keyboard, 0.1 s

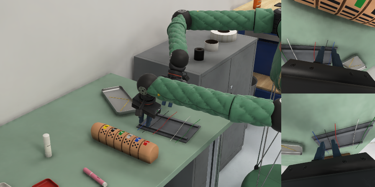R 113 860 1566, -26 88 -39, 83 0 -56, 22. L 11 861 1411, -6 96 27, -81 -21 54, 24. Camera 923, 0 46 89, 100 1 0

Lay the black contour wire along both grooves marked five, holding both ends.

-
